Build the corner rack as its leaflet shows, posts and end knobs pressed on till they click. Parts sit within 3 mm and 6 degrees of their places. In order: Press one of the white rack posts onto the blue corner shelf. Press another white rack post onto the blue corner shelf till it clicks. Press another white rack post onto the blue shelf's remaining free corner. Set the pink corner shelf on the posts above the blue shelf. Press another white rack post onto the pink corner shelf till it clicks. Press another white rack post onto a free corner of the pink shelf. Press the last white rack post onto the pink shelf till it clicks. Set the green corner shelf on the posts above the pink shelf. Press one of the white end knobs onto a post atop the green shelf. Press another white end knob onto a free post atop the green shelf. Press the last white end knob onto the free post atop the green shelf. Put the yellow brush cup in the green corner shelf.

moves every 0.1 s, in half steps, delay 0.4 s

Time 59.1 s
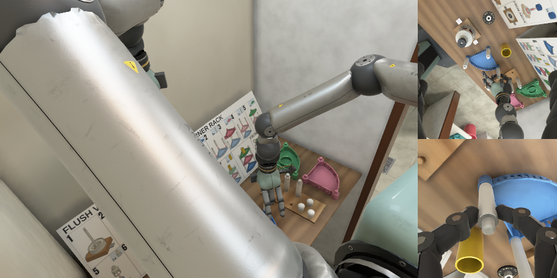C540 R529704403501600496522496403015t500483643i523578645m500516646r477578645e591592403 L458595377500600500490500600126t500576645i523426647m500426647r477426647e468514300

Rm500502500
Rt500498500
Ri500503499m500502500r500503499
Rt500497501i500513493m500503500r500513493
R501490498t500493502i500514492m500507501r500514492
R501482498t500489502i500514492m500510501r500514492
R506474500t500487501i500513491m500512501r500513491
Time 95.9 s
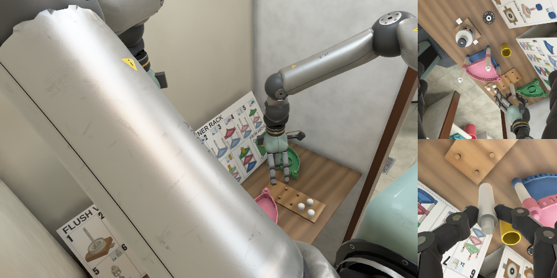C540 R535676416500600500508500400013t500483644i523579644m500514646r477579644e600567408 L458595377500600500490500600126t500576645i523426647m500426647r477426647e468513300

R491504474
R497508487
hold
hold
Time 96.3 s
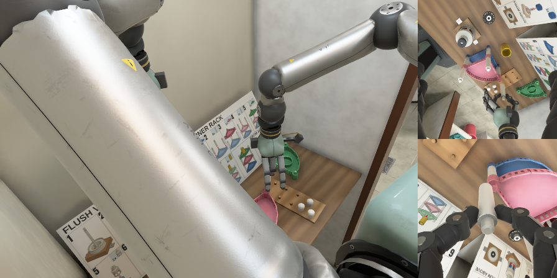C540 R530668404500600500508500400013t500483644i523578644m500514646r477578644e596564407 L458595376500600500490500600126t500576645i523426647m500426647r477426647e468513300

hold
R500508500497500500500
R499518502494500500500
R500520500
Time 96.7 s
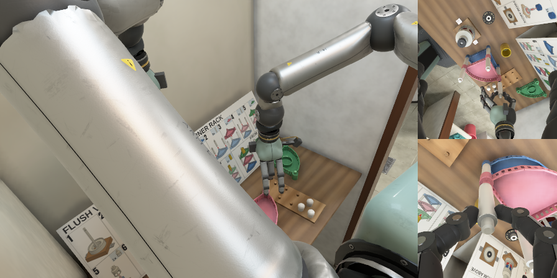C540 R529669402500600500508500400013t500483644i523578644m500514646r477578644e595565407 L458595377500600500490500600126t500576645i523426647m500426647r477426647e468513300

R500516500
R500514500
R501516498
R503518497
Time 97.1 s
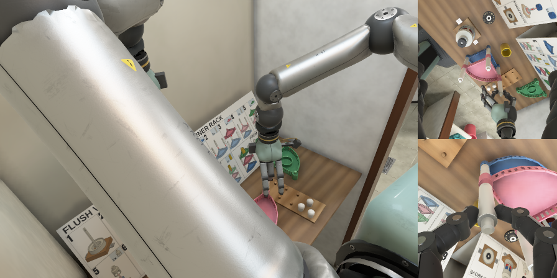C540 R529673403500600497508497400013t500483644i523578644m500514646r477578644e595567407 L458595377500600500490500600126t500576645i523426647m500426647r477426647e468513300

R503518497t500521490m500468482
R503522497
R504526498t500522490m500466481e488512498
R504528498498500499500t500523489m500463478e490512497
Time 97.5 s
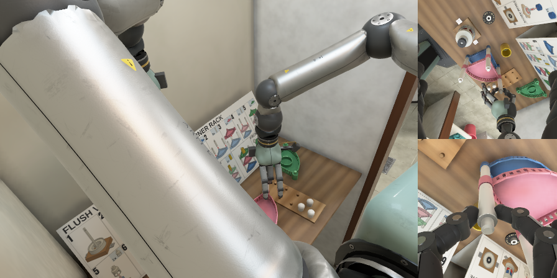C540 R529676403500600498508498400013t500483644i523578644m500514646r477578644e594569407 L458595376500600500490500600126t500576645i523426647m500426647r477426647e468513300

Rt500525488m500460476
R505516497t500526487m500459474
R505506497t500527485m500457471
R504494498t500528485
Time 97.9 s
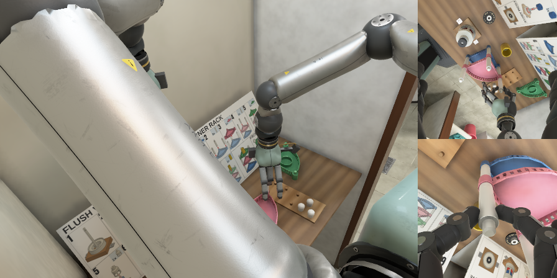C540 R528677403499600498508498400013t500485643i523578644m500515645r477578644e594569407 L458594376500600500490500600126t500576645i523426647m500426647r477426647e468513301

R504486498m500457471
R503486497
R504490495
hold
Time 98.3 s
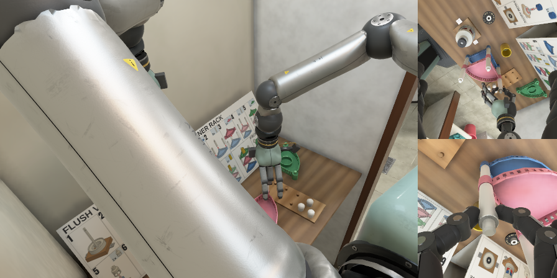C540 R529676403500600497508497400012t500485643i523578644m500515645r477578644e594569407 L458595377500600500490500600126t500576645i523426647m500426647r477426647e468514301

Rt500527485m500458472
hold
hold
R501504498
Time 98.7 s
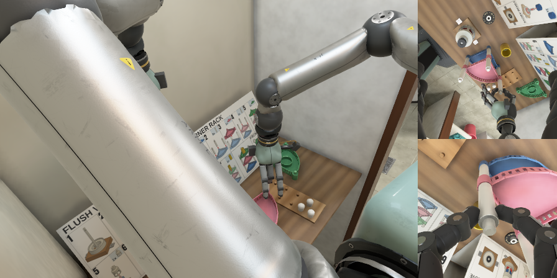C540 R529674403500600497508497400013t500485643i523578644m500515645r477578644e595568407 L458594376500600500490500600126t500576645i523426647m500426647r477426647e468513300

R501510496t500521491m500467482
R501508496t500507498m500488496
Rt500499500m500500501
Rm500501500
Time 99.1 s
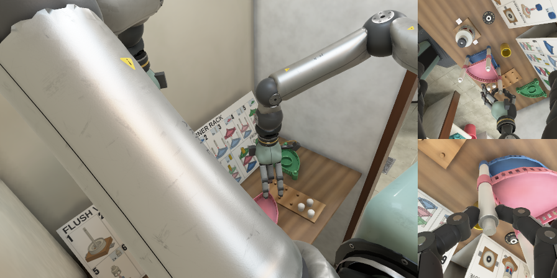C540 R529675403500600497508497400013t500484643i523578644m500515645r477578644e594568407 L458595377500600500490500600126t500576645i523426647m500426647r477426647e468513300

Rt500500499
Rt500500499m500500499
Rt500497500i500503499m500503500r500503499
Rt500496500m500505500
